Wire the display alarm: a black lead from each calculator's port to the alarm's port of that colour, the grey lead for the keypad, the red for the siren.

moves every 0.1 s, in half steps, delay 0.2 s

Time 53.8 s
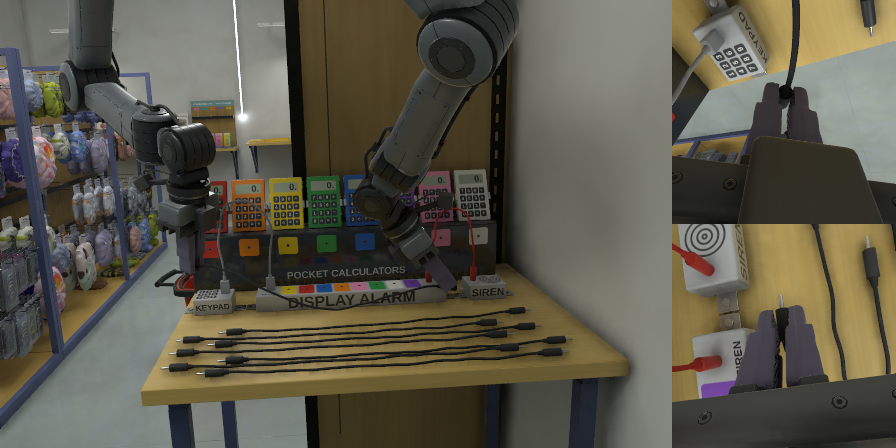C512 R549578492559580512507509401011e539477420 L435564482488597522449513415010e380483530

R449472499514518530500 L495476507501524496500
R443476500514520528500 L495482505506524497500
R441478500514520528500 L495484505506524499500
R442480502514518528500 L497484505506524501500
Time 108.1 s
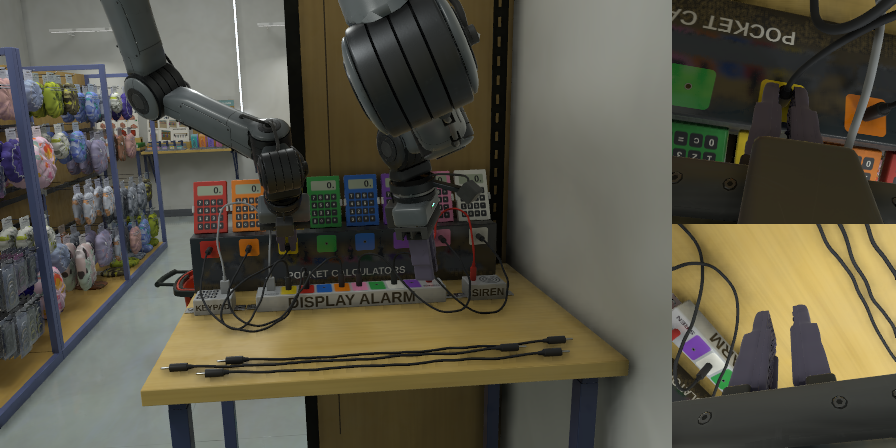C512 R534564462516597516465520408017e517488370 L473566524495578563400500493010e411487534

hold
L500500500500500500510
L500500500500500500506
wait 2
R519500493497496492500 L502500488492502497500
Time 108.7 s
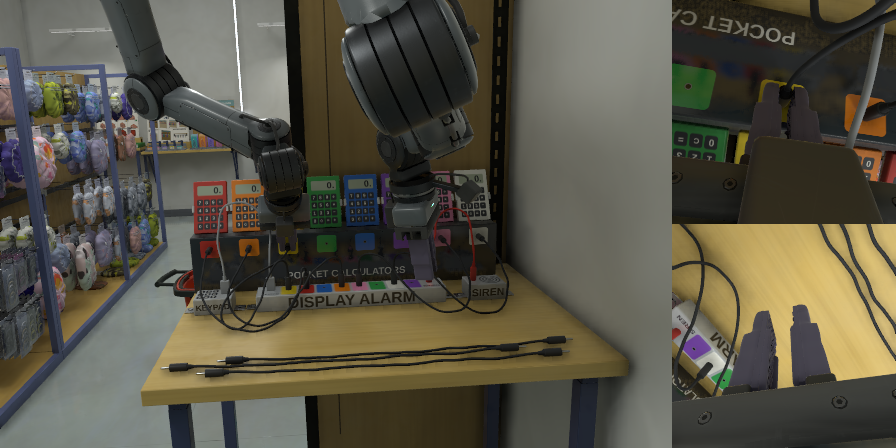C512 R534564463516597516465520408017e517488370 L473566524495578563400500493011e411487534

R554498478492488483500 L503500465477504493500
R579498471486482476500 L505500447471502494500
R583504470484480474500 L507496434473500494500
R579512473484480474500 L510488426477496493500
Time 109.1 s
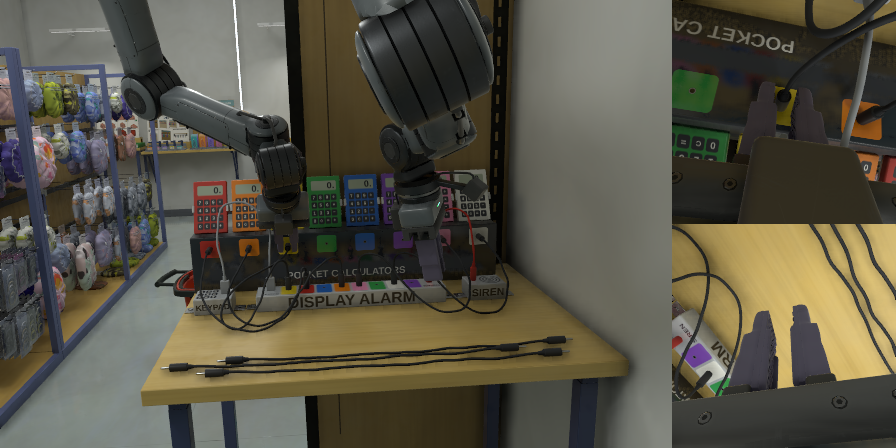C512 R539563460521597514470520407017e521486369 L473566520498583556400502495016e408487534

R574520478486482474500 L511478424477486491500
R570530480486482474500 L513474421474478489500
R565542485486480472500 L513474421474476489500
R561552489486480472500 L510478426477474491500
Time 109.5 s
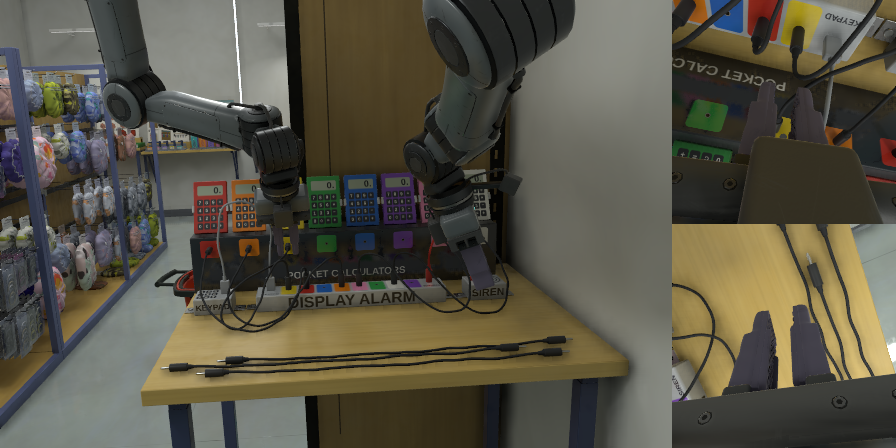C512 R555565455537593508486513402017e536477370 L475564507501591541401505491016e402491525

R559560492486482474500 L503486435483470494500
R544548496489486479500 L496494440487468496500
R518522499 L490500445488466498500
R500504500500498498500 L490504447488466498500
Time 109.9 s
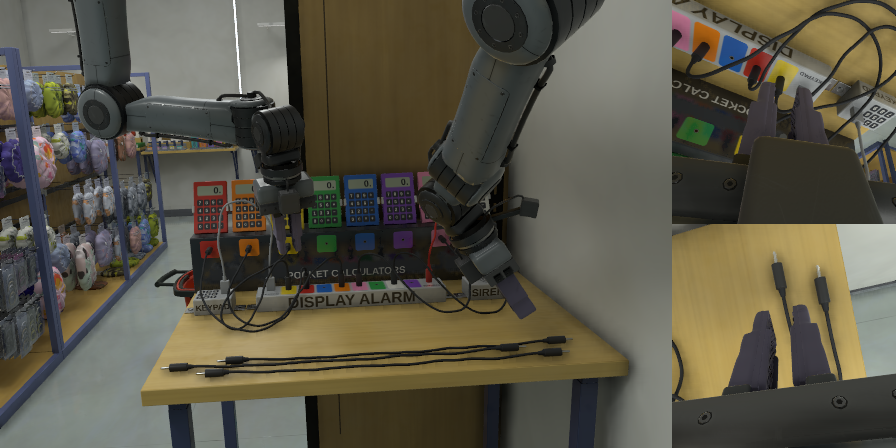C512 R572578452557582504504502400017e545474380 L477558488501597523406508467016e397495510

L490504447490466499500
L489504447492466501500
L489506447492464501500
L489508451494464501500
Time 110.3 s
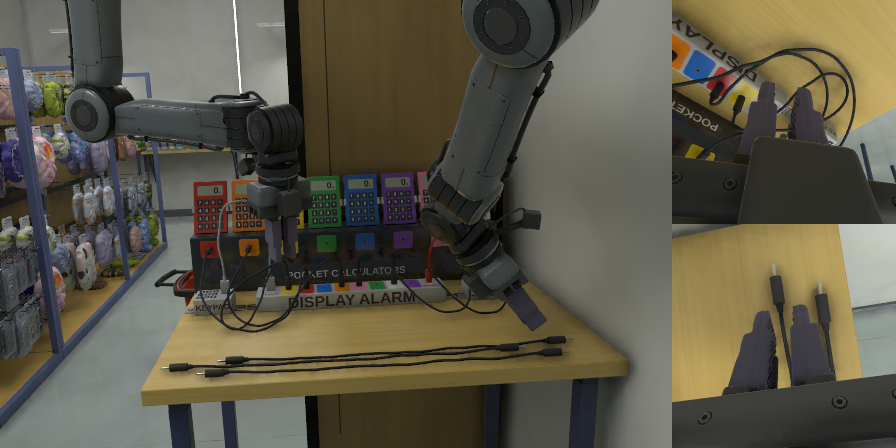C512 R574580451560580504508500400017e545474383 L475559476497599514418506443016e396496502

L491510453494466503500
L492514455495466505500
L490518457497464505500
L490520461497464506500
